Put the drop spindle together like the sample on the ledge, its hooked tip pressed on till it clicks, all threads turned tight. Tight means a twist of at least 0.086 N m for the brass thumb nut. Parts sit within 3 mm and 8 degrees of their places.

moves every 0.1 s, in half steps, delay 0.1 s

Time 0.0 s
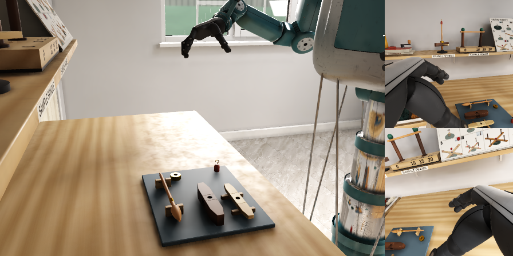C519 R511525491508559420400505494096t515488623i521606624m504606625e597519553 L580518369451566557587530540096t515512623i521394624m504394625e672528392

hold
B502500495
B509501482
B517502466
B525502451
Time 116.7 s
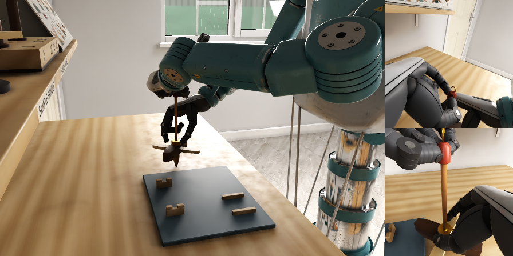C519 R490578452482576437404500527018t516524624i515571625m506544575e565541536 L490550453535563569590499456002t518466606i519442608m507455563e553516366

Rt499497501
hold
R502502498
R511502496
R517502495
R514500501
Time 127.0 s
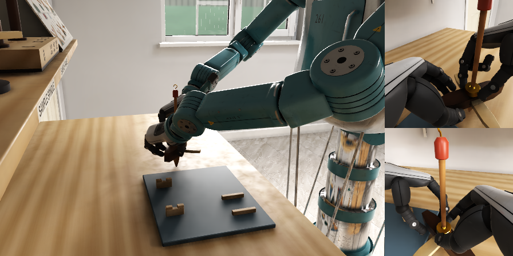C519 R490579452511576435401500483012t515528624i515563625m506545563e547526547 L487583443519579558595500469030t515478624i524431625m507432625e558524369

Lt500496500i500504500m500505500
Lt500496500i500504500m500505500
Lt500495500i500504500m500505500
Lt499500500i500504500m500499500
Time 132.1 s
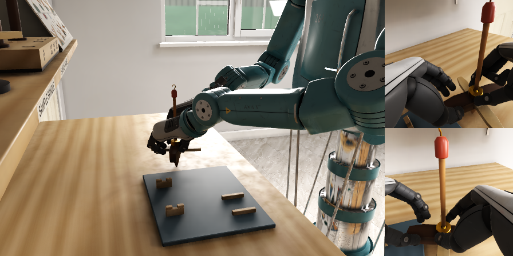C519 R490579452477576439407500536011t516528624i516563625m506545562e568543532 L488577437506580560600500490027t516473623i524430625m506431624e565525360

L485432461505510497500t499503501i500499501m500499501
L489422496511520494500t500498500i500501500m500501500
L492420529516526493500t500504501m500499501
L497426548516528491500
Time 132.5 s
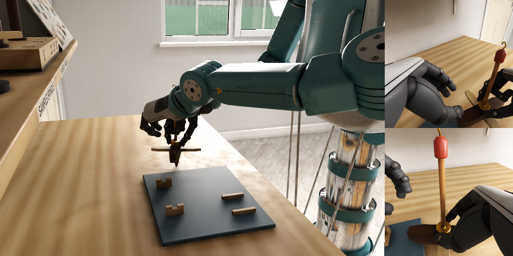C519 R490579452477576439407500536011t516528624i516563625m506545562e568543532 L486561435516575564598498479027t515473624i524431625m506431625e560517355

L499428557516530491500
L500432555516528493500
L500446545513522494500
L500462531509516496500
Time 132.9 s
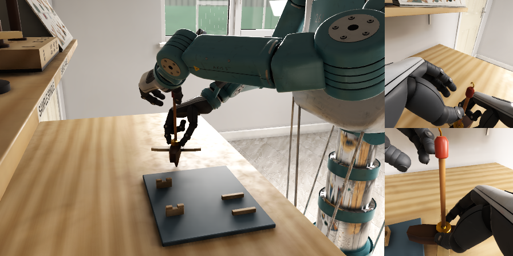C519 R490579452477576439407500536011t516528624i516563625m506545562e568543532 L486547446532567567591496459029t515476624i524431625m506431626e552513362

L499480516505508497500
L499492506
hold
hold
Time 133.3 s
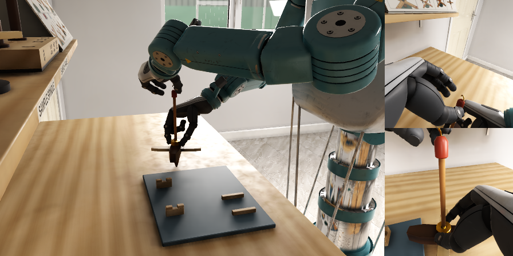C519 R490579452477576439407500536011t516528624i516563625m506545562e568543532 L487544448536565567590496456029t515476624i524431625m506431626e551512365

hold
Lt500503500i500496501m500502499
Lt500512502i498485503m499514489
Lt500522502i495475502m499524471
Lt500531499i493472498m500521459
Lt500525497i494479496m501510463
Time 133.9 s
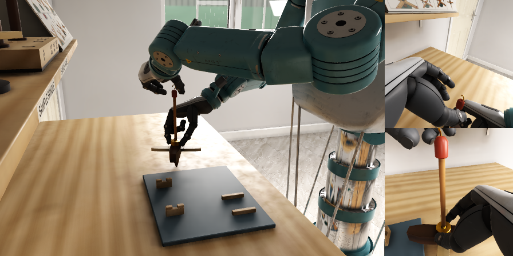C519 R490579452477576439407500536011t516528624i516563625m506545562e568543532 L487544448536565567590496456046t515492627i521411628m505451604e551512365

Li496488497m501503482
Lm501501493
Lm500500496
hold
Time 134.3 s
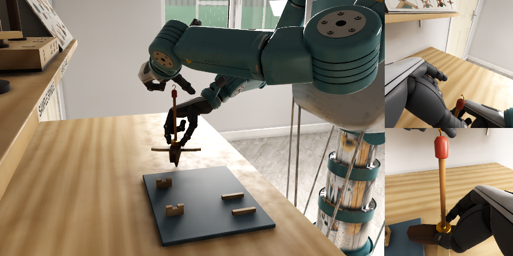C519 R490579452477576439407500536011t516528624i516563625m506545562e568543532 L487544448536565567590496456070t515512623i516396624m506457577e551512365

hold
Lt500491501i499505501
Lt500485501i499511501
Lt500485499i500512501
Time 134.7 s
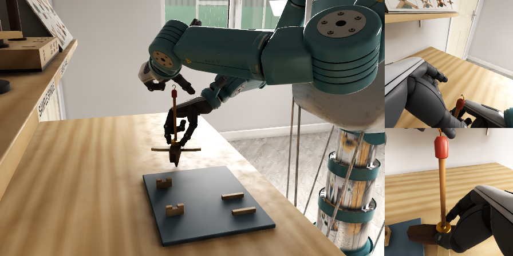C519 R490579452477576439407500536011t516528624i516563625m506545562e568543532 L487544448536565567590496456059t515504624i515403626m506457574e551512365

Lt500488493i500508499
Lt500488485i500508491
Lt500491486i500510485
Lt500495496i500505494
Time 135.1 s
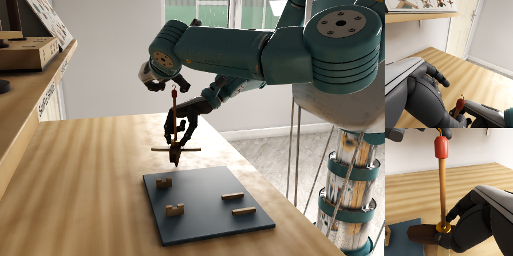C519 R490579452477576439407500536011t516528624i516563625m506545562e568543532 L487544448536565567590496456034t515487611i515418618m506457574e551512365

Lt500495501i501507496m500500498
Lt501491496i500501495m501500500
Lt501491494i501506491m500500501
Lt501494495i501507494
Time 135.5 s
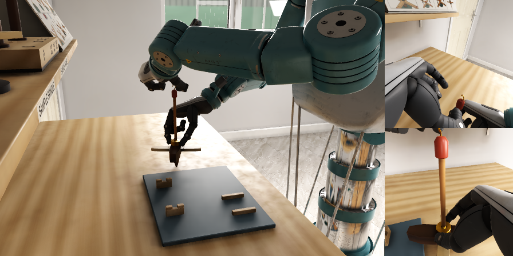C519 R490579452477576439407500536011t516528624i516563625m506545562e568543532 L487544448536565567590496456023t516478608i516423610m506457574e551512365

Lt500499499i501509498
Li501505500
Li500503500
Lt501500500i500501500
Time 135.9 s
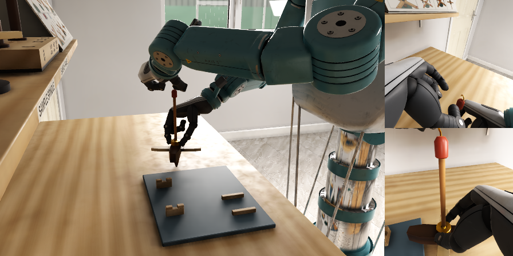C519 R490579452477576439407500536011t516528624i516563625m506545562e568543532 L487544448536565567590496456018t516477607i517431608m506457574e551512365

Lt500500499i500502499
Lt501494498i501506498m500500498
Lt500499500i500501500m500500499
Lt500499501i500498501m500500501
Lt500501501m500500501
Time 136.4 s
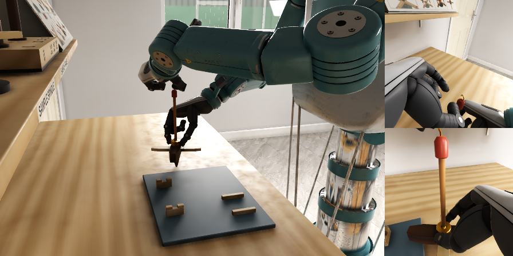C519 R490579452477576439407500536011t516528624i516563625m506545562e568543532 L487544448536565567590496456014t517475606i517433607m506457574e551512365

hold
L502504502
L506512509502500500500
L511520516e504508503
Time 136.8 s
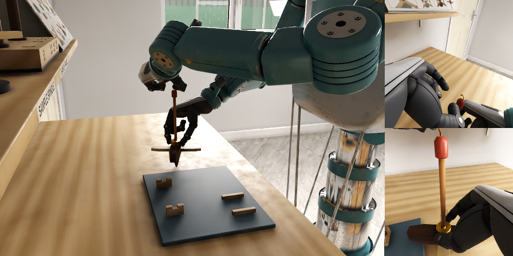C519 R490579452477576439407500536011t516528624i516563625m506545562e568543532 L487545449536565568590496456015t517475607i517431608m506457574e551513365

L513520519
L511516516t500495500i500505500
L510514514
L504512509i501505500
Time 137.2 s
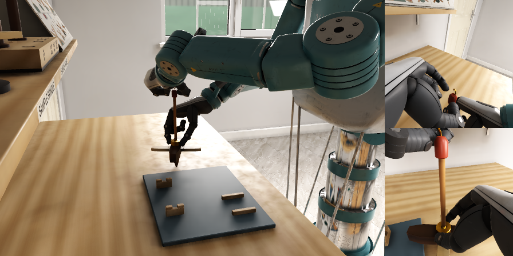C519 R490579452477576439407500536011t516528624i516563625m506545562e568543532 L490549453536564568590497456010t517471607i517435608m506457574e552515366

L501506504t501498500i501505500
Li501505500
L500500500t500498500i500505500
Lt500497500i500505500
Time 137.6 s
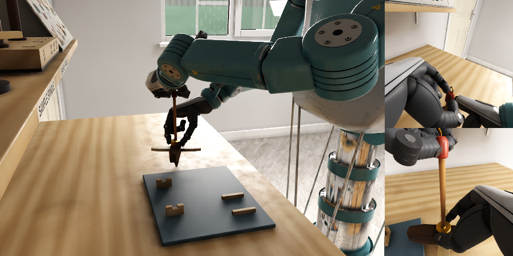C519 R490579452477576439407500536011t516528624i516563625m506545562e568543532 L490550453536564568590497456005t518469607i518440608m506457574e552515366

Lt500496500i500505500
Lt500500499i500501499
Lt500497497i501504497m500500499
Lt501493496i502508495m500500497
Rt502511498i501489497 Lt501491496i502509495
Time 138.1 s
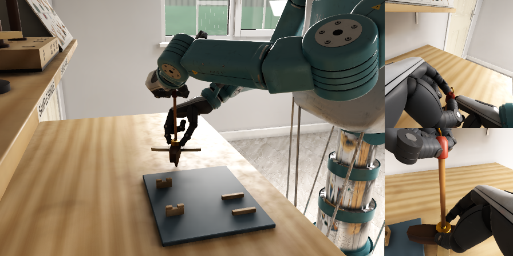C519 R490579452477576439407500536011t516528624i516563625m506545562e568543532 L490550453536564568590496456002t517467606i519442608m506457573e552515366

Lt501492496m500500497
Lt501493497i501508496m500500497
Lt500496498i500506497m500500497
Lm500500497
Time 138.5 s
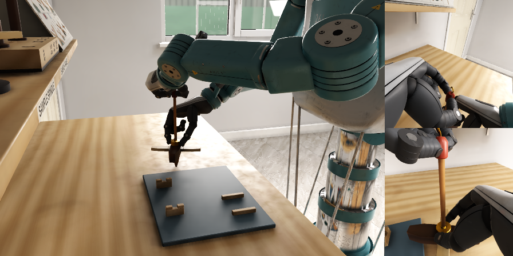C519 R490579452477576439407500536011t516528624i516563625m506545562e568543532 L490550453536564568590497456002t518467606i519442608m506457569e552515366

Rt501509497i501491497 Lm500500497
Rt500504499i500496499 L500502500t501492496i502509495m500500497
Rt500499500i500501500 L500504500t501490495i502511494m500500497
R501498506500496498500t500499500 L500506500m500499498
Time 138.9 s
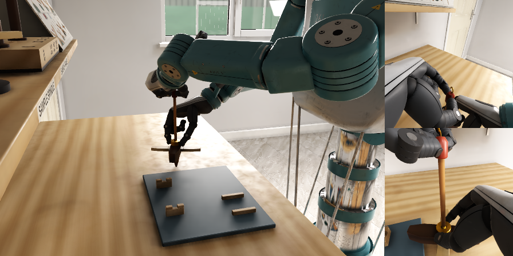C519 R490579452477576439407500536012t516528624i515564625m506545562e568543532 L490550453535564568590497456002t518467606i518442608m506457566e552515366

R503496515498492498500t500498500i500502500 L500510500t502487494i503514493m500499498
R503494519498488498500t500498500i500502500 Lt501485492i503516491
R503494517500488498500t500496500i500505500m500500501 Lt502483490i504517489m500499499
R502496511500492498500i500505500m500499505 L502510498t502480488i504519487
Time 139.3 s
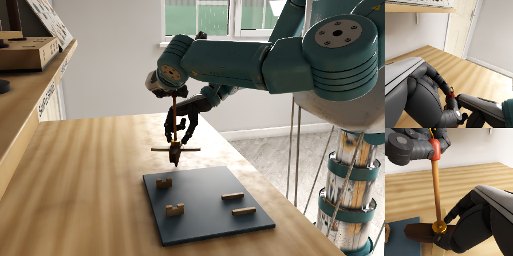C519 R491578455482576437405502530015t516525624i515567626m506545562e566540538 L489550453535564568590497456002t518467607i519443608m506456563e552515367

R501498504m500498507 Lt502478486i504521485
Rm500498508 Lt502477486
Rt499499500m500500506
R498500502m500501504
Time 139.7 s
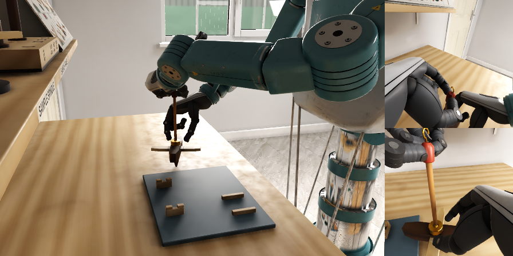C519 R492578456484576437404502527019t516523624i515571626m506543571e566540539 L490550453535564568590497456002t519467607i519443608m506455563e552515367

Rm500500502
Rm500500502
hold
R494502501
R477504504
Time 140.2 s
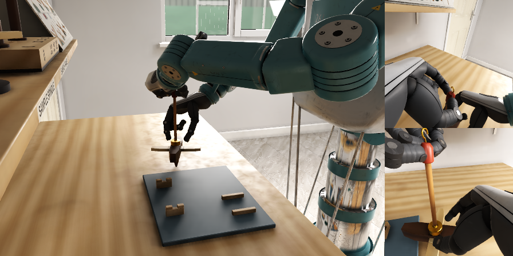C519 R491578456484576437404502528020t515522624i515571626m506543574e565540539 L490550453535564568590497456002t519467607i519443608m506455563e552515367

R471506503
R484504497
R498500489
R501500484t502503500
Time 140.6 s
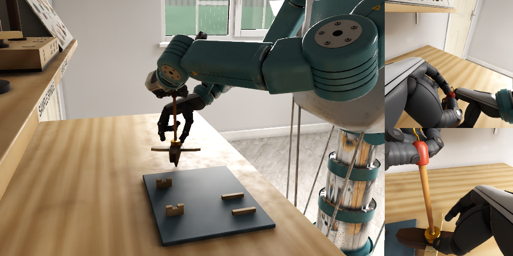C519 R488579456484576437404503527022t514520624i515571626m506543574e563540538 L489550453535564568590497456002t519467607i519443608m506455563e552515367

R499500482
R497500481
R502500480t504505500
R522500482e507506493
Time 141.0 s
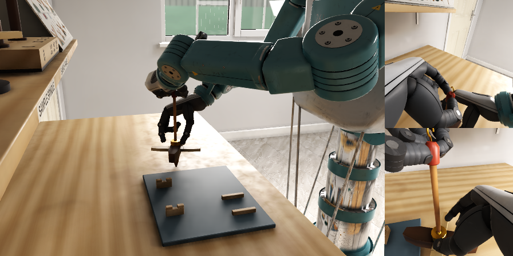C519 R488579453484576437404502527023t513519625i515571626m506543574e563541535 L489550453535564568590497456002t519467607i519443608m506455563e552515367

R533500488t504506499e516504501
R526500501t501501500
R512500510t499499500
R510502514500500498500t498498500
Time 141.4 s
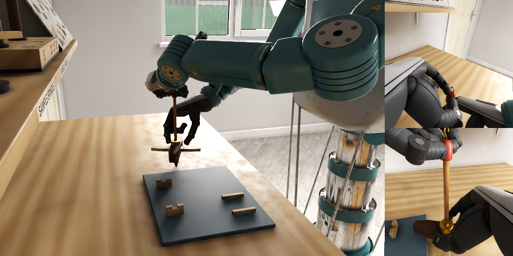C519 R493578452484576437404502528020t517524624i515575626m506543574e566541536 L490550453535564568590497456002t519467607i519443608m506455563e552515367

R512502512i500495499
R513500509i500494499
R500500510
R464502516i501493499
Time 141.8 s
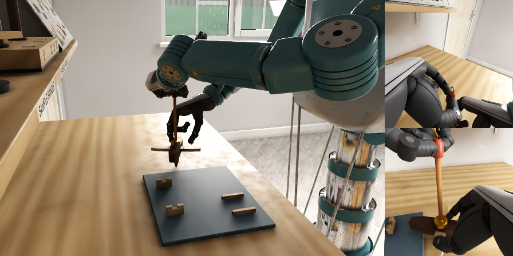C519 R495578454484576437404503528021t515523624i515575626m506543574e567540538 L490550453535564568590497456002t519467607i519443608m506455563e552515367

R446502516
R465500503i500499500
R493502493i500502500
R501500486
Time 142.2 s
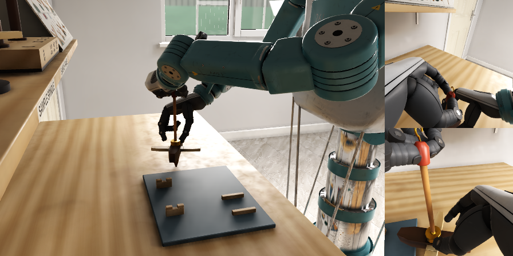C519 R488579456485576437404503527021t514520624i516569625m506543574e563539538 L489550453535564568590497456002t519467607i519443608m506455563e552515367

R499502482t502503500i500502500
R496500479
R499500482t504503500
R509498487t505504500
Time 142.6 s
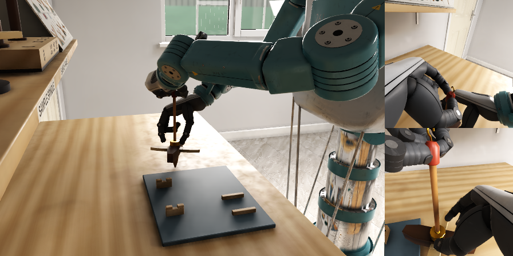C519 R488579453485576437404503527023t513519624i516571625m506543574e563540535 L489550453535564568590497456002t519467607i519443608m506455563e552515367

R516498493t504505500
R513498496t503504500
Rt499500500
hold
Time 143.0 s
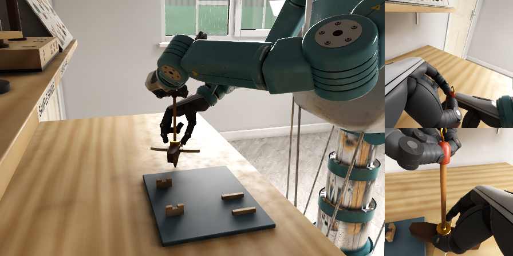C519 R490578452484576437404503528018t517524624i516571625m506543574e564541535 L490550453535564568590497456002t519467607i519443608m506455563e552515367

Rt498498500
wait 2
R498502500498486500500
R496502499498470502500e464470538
R494500501498464502500
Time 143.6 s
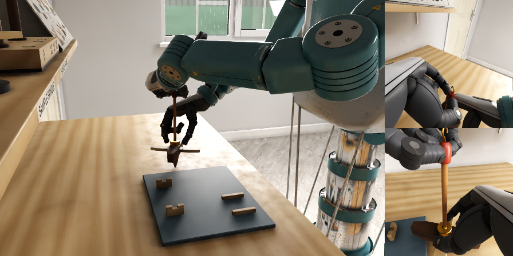C519 R490578451489576436402503521020t515522624i516571625m506543574e561538538 L490550453535564568590497456002t519467607i519443608m506455563e552515367

R493500503498464502500
R496500501498464502500
R496500501498466502500
R494502499498466500500
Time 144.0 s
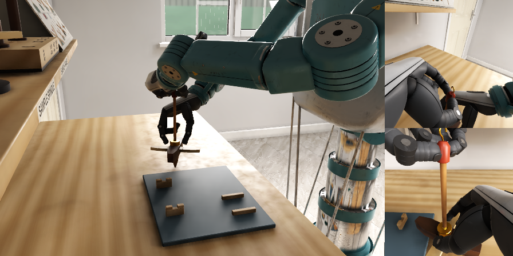C519 R490578451505575434400501494020t515522624i516571625m506543574e551529545 L490550453535564568590497456002t519467607i519443608m506455563e552515367

R494504499500464500500
R496504497498464502500
R496504501498468502500
R493502505500482500500
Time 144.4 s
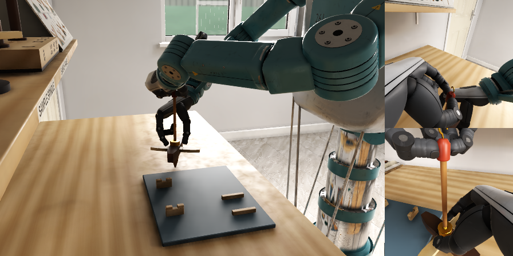C519 R490579451521574436405500468020t515522624i516571625m506543574e537516547 L490550453535564568590497456002t519467607i519443608m506455563e552515367

hold
R502502498500498498500
Rt500503500i500499501
Rt500505500i500497501
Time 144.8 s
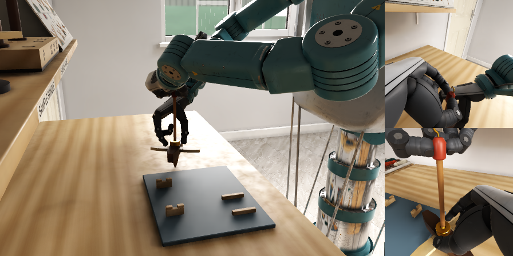C519 R489579452524574438407500463020t515522624i516571625m506543574e534513546 L490550453535564568590497456002t519467607i519443608m506455563e552515367

Rt500505500i500496500
Rt500505500i500494500
Rt500505500i500494500
Rt500499500i500494500
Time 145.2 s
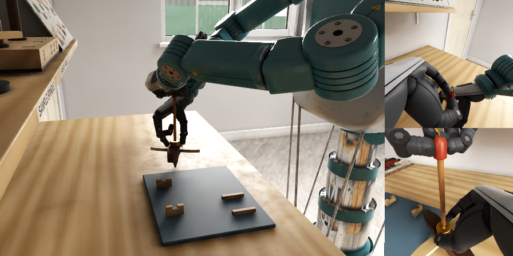C519 R489579451525574438407500463013t515527625i516566626m506543574e534513546 L490550453535564568590497456002t519467607i519443608m506455563e552515367

Rt500504499i500496499
Rt501512497i501489497m500500498
Rt502519494i503483494m500500497
Rt502521493i503481493m500500497
R500500500500502500500i503480493m500500497
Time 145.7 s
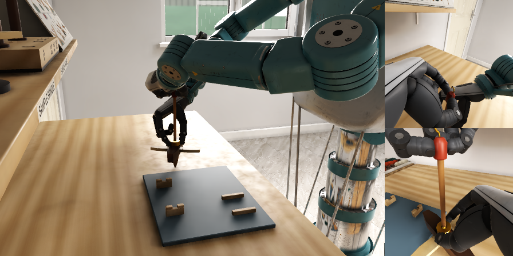C519 R489579451525574438407500463010t515529624i516564626m506543572e534513546 L490550453535564568590497456002t519467607i519443608m506455563e552515367

R502500498500508500500t501514496i501486495m500500497
R502500498500518500500t501509498i500491497m500500497
R502502500500524498500t502509498m500500497
R502502502500524498500t503511498i502488497m500500497
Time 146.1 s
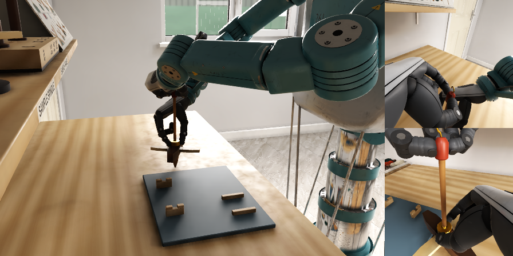C519 R490579451519574436404500471010t514529624i515564625m507544569e542521547 L490550453535564568590497456002t519467607i519443608m506455563e552515367

R502502502500524500500t503513497i502486496m500500497
R502502502500522500500t503515496i502485496m500500497
R500502502500514500500t503516495i502483494m500500497
R498502500500506500500t504518495i503481494m500501498
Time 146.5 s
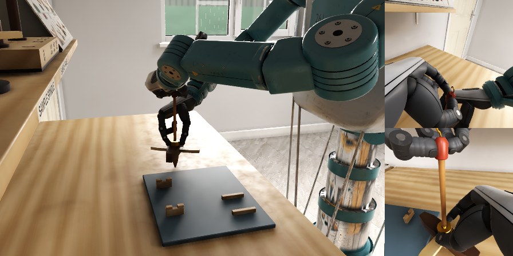C519 R490579451509574434401501487010t514529624i515564626m507544565e550529545 L490550453535564568590497456002t518466607i519443608m506455563e552515367

Rt504520494i504480493
Rm500501499
R500500500
Rt503515496i501486496 L502504500
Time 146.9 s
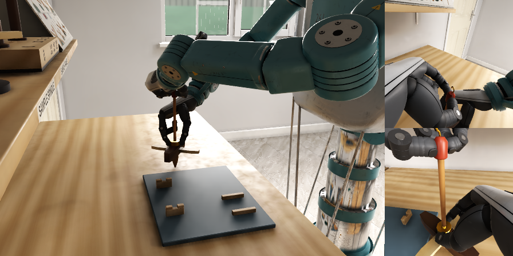C519 R490579452508574434401501488010t515529624i517564626m507545563e550529545 L490550453535564568590497456002t518466607i519443608m506455563e552515367

Rt502509498i499491498 L502500500t501482489i503517489
Lt501494497i501506497
L500500500t500501500i501500500
Ri501490497 Lt501502500i500499500
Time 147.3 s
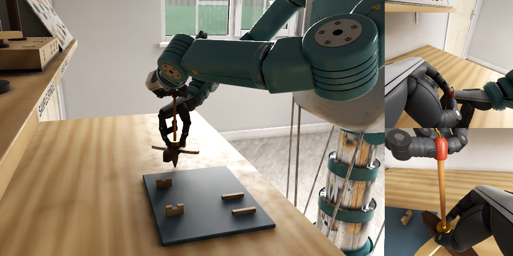C519 R490579451508574434401501488011t515529625i515564626m507545563e550529545 L490550453535564568590497456002t518466607i519443609m506455563e552515367

Lt500503500i499498499
Lt500503500i499498499
Lt500506500i499493499m500501502
Lt499507501i499490500m500501505
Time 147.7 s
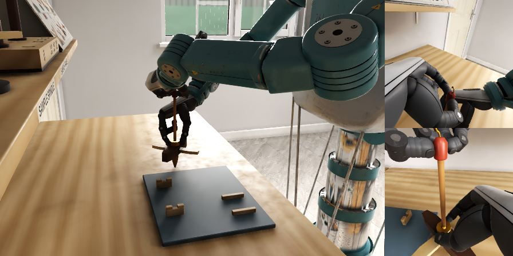C519 R489579451508574434401501488011t515528625i515564626m507545563e550529545 L490550453536564568590496456007t518470607i518440608m506455563e552515367

Lt499504500i499492500m500502507
Li499496500m500501507
L498498498t499501499i499498500m500500506
L492486486t499506500i499494500
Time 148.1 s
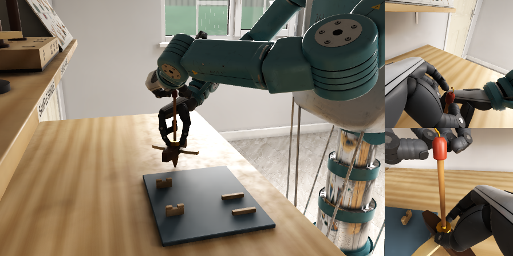C519 R489579451508574434401501488011t515528625i515564626m507545563e550529545 L490550453536564568590496456016t517475607i517431608m506457571e552515367

L485478471
L483490452495496503500t500504500m500500501
L483514442489492506500
L485540440482488507500
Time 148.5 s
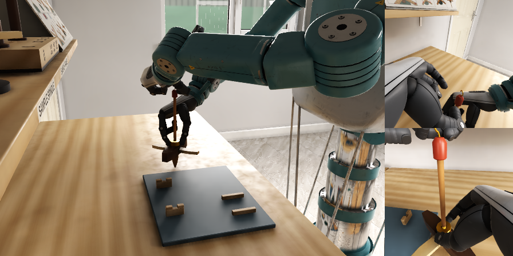C519 R489579451508574434401501488011t515528625i515564626m507545563e550529545 L487547447534566567590497457024t516481607i516426608m506457574e552513364

L489562443480486508500
L492570448480486508500
L495566452482486509500e516506479
L497552463486488508500
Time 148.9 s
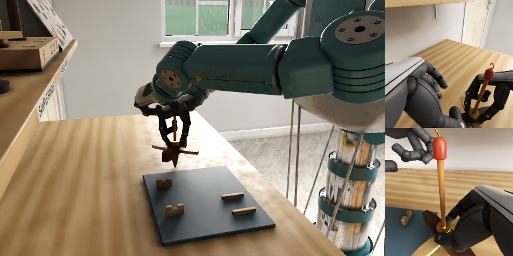C519 R490579451508574434401501488011t515528625i515564626m507545563e550529545 L484561433523577559595497468024t517481607i516425608m506457574e557515357

L497534475489492504500
L498518487
L499506496
hold
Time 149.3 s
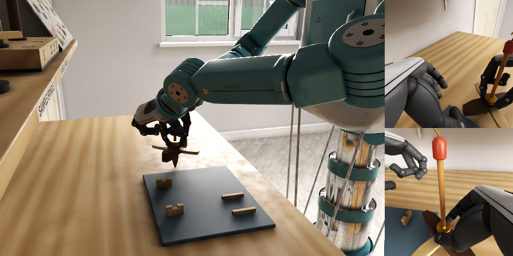C519 R490579451508574434401501488011t516528625i515564626m507545563e550529545 L483567429518581556596498473024t517481607i516425608m506457574e558515356

hold
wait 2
Rt500510497 Lt500501504i500497505m500500504
Lt502509513i501487514m499495523
Lt500520517i503477516m499471544
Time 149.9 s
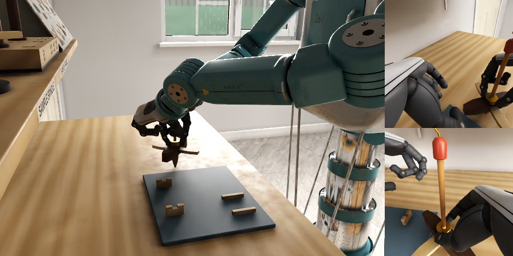C519 R490579451508574434401501488011t515528624i515564626m507545563e550529545 L483567429518581555596497473029t517483612i516420615m506457582e557515356

Lt499527512i505476510m500446544
Lt499522504i506484502m501448526
Lt498512499i505493499m502463506
hold
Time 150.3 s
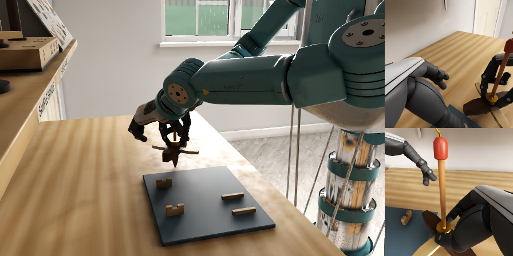C519 R490579451508574434401501488011t515528624i515564626m507545563e550529545 L483567429518581555596497473096t516511623i522396625m506401626e557515356

hold
L502514513500502502500t499497501i500503501m500504500
L503526525502506502500t500491501i500508500m500511500
L504532531502508500500t500489501i500511500m500513500
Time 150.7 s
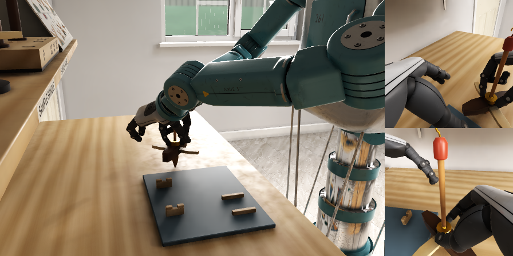C519 R490579451508574434401501488011t515528624i515564626m507545563e550529545 L484570431518581555596498470093t515508624i523400626m506400625e557517359

L502532531502508500500t500488500i500510499m500513500
L504532531502506500500t500489500i500510500m500513501
L505530527502504500500t500488500i500512500m500512500
L504526521t500487500i500512500m500512500
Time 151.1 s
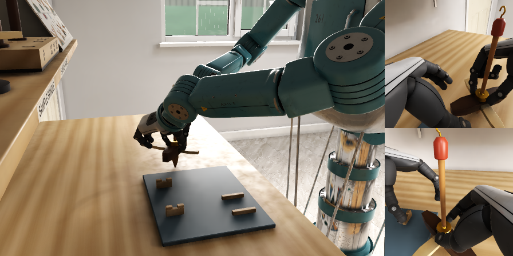C519 R490579451508574434401501488011t515528624i515564626m507545563e550529545 L485577438521580556594499466063t515493624i523414625m506417625e556520366

L505524517500502502500t500488500i500511500m500505500
L505520515t500491500i500505500m500505500
L504516511500500500500t500497500i500505500m500505500
L504514511t500497500i500505500m500505500
